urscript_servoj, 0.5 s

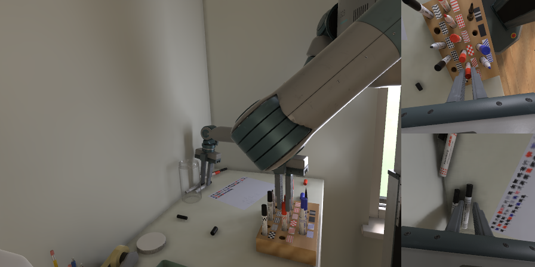R joints 24 2 29 71 -4 -85 93, 613 -417 30, 15 2 -99, -85 52 -12, 24. L joints 55 18 -108 121 47 -86 -12, 319 19 130, 0 1 -100, -85 53 0, 15. Torso joints 920. Base. Camera 476 742 530, 12 -97 -21, -99 -11 -8
servoj([0.4141, 0.0340, 0.5020, 1.2314, -0.0736, -1.4830, 1.6251]) # right
rq_move(207) # right
servoj([0.9655, 0.3081, -1.8809, 2.1036, 0.8227, -1.4938, -0.2070]) # left
rq_move(226) # left
set_torso([0.920])
set_base([0.000, 0.000, 0.0000])

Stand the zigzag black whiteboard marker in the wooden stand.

servoj([0.4194, 0.0388, 0.5039, 1.1802, -0.0726, -1.4382, 1.6250]) # right
servoj([0.9656, 0.3090, -1.8805, 2.1054, 0.8210, -1.4927, -0.2064]) # left
rq_move(236) # left
